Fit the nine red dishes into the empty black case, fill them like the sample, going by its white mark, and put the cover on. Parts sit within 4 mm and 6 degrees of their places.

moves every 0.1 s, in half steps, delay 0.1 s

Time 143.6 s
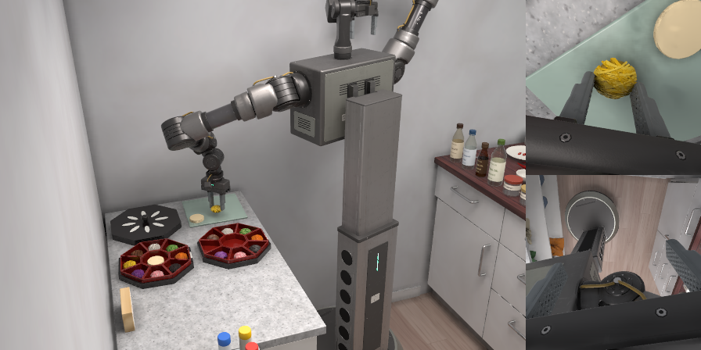C525 R597600801500600500581500559110e662545789 L445755728500600500410500544041e422654680

L499494385
L499504382501496498500
L499504385
L501502387500496500500
L499502385
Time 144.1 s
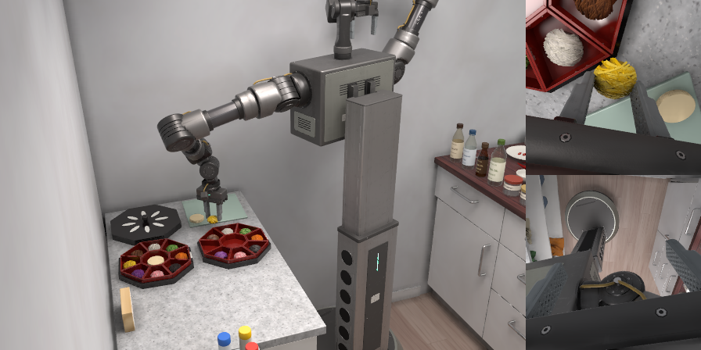C525 R597600800500600500581500559110e662545789 L445752699500600500409500542041e427644653

L499502385500496500500
L499502388
L498502408
L498502432500498500500
L499502465
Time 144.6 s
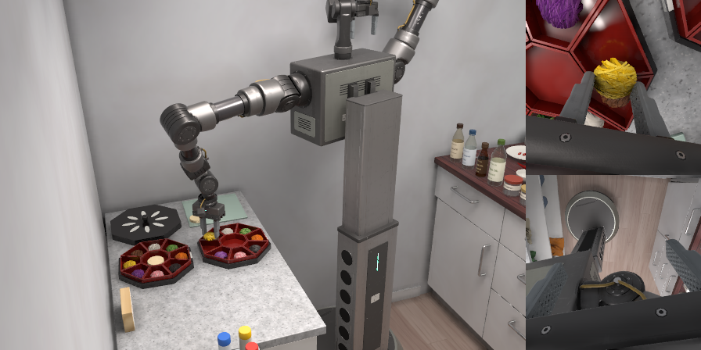C525 R597600800500600500581500559110e662545789 L444753670500600500408500539041e434631636

L499500489
hold
hold
L502512501
L502524501
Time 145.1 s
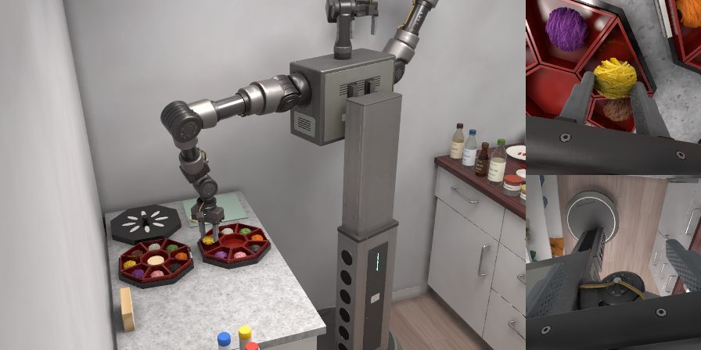C525 R597600801500600500581500559110e662545789 L444753665500600500408500538041e435629635

L502530501
L500530500
L500528500
L500522500
hold
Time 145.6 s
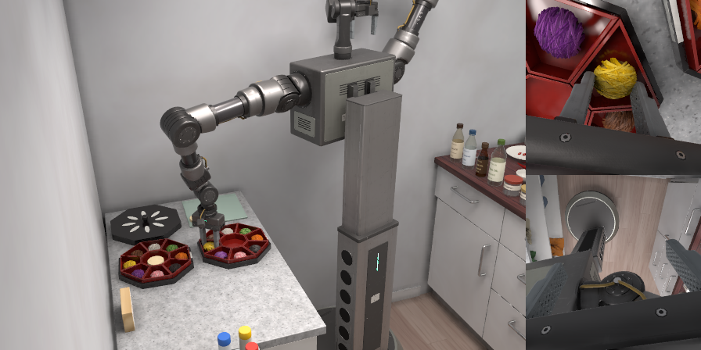C525 R597600801500600500581500559110e662545789 L444760665500600500408500538041e433635638

L500502500
hold
L500500500
L500500500500500500504
hold
hold
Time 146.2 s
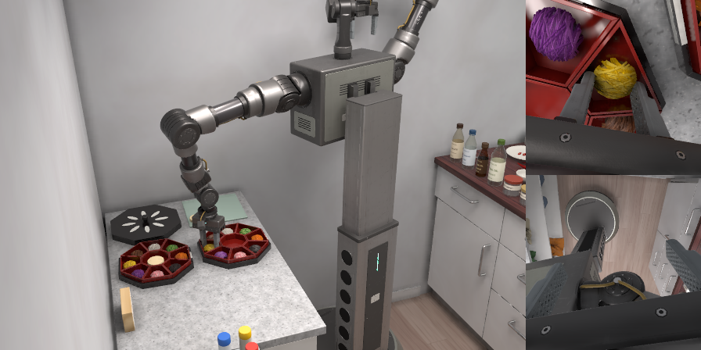C525 R597600801500600500581500559110e662545789 L444762665500600500408500538043e433636638

hold
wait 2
L500488500
L500474500
L500462500
L499456507
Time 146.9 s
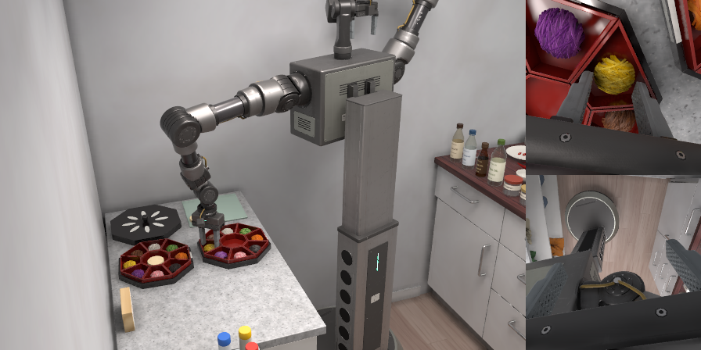C525 R597600801500600500581500559110e662545789 L444758665500600500408500538045e434634637

L488466535
L475480568
L466494600
L457502616500498500500
L455506625e464554580
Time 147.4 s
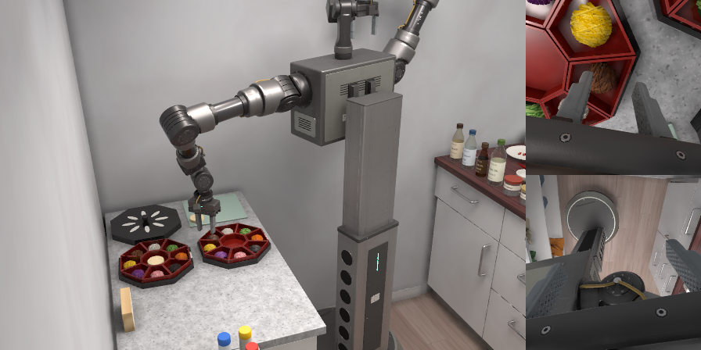C525 R597600800500600501581500559110e662545789 L439752681500600500408500538045e432634639

L456506626500498500500e464548590
L455506628e467544599
L460506619
L463504603499498502500
L473502577
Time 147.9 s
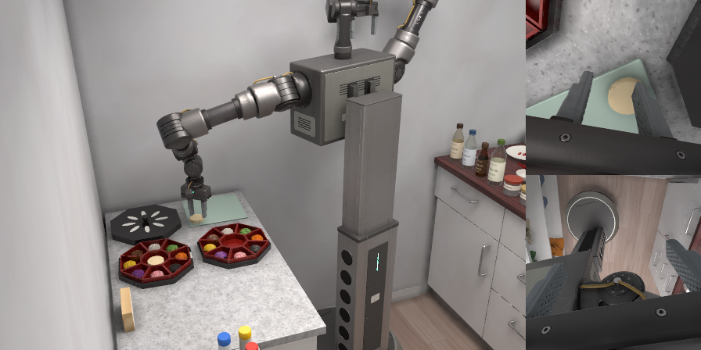C525 R597600801500600500581500559110e662545790 L427754714500600500407500537045e424646663

L486502543
hold
hold
hold
hold
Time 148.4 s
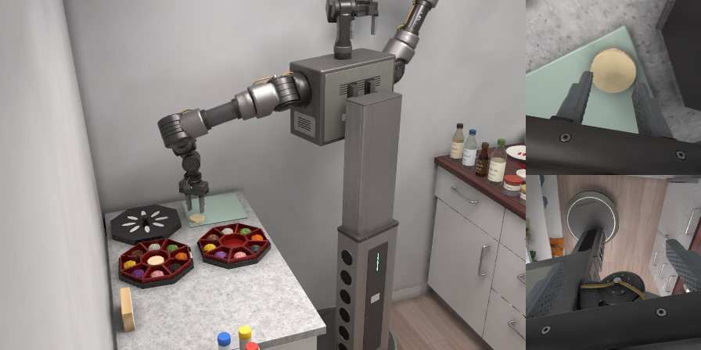C525 R597600800500600500581500559110e662545790 L424754722500600500407500536045e422649672

hold
L499500502500500500521
hold
hold
hold
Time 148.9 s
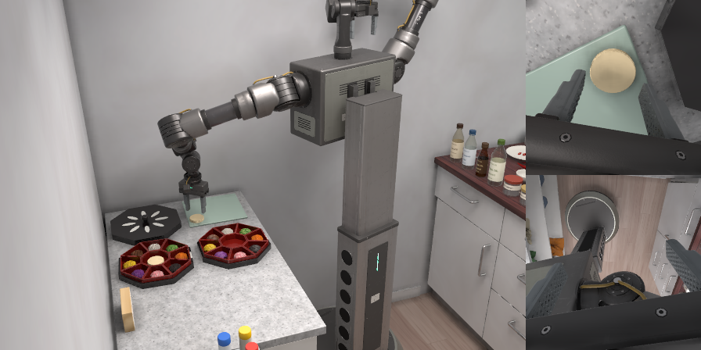C525 R597600801500600500581500559110e662545790 L424754722500600500407500536066e422649672

hold
hold
L500510500
L500526500
L501538498
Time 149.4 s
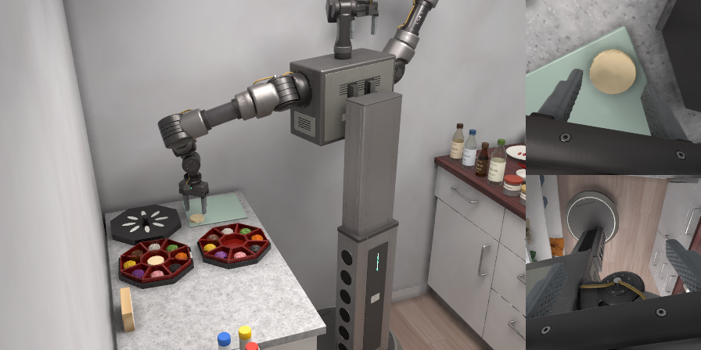C525 R597600801500600500581500559110e662545790 L424756722500600500407500536066e422650672

L500542500
L500532500
L500514500
hold
hold
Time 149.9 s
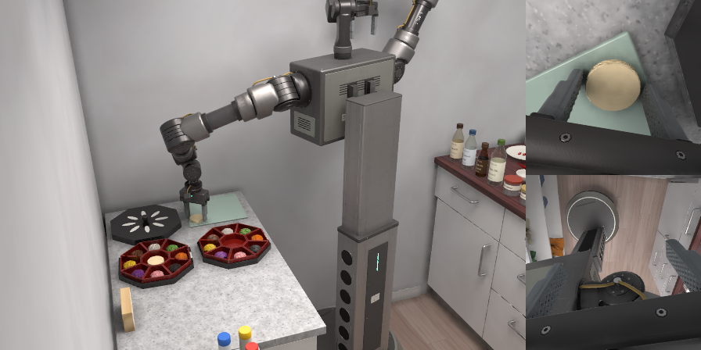C525 R597600801500600500581500559110e662545790 L424763722500600500407500536066e423654674

hold
hold
hold
L499500502
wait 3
L500500500501500498487
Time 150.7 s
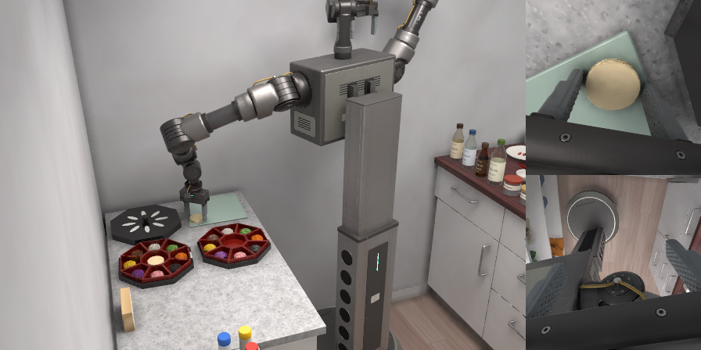C525 R597600801500600500581500559110e662545790 L424763722500600500407500536066e423654674

hold
hold
hold
hold
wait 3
L500474500
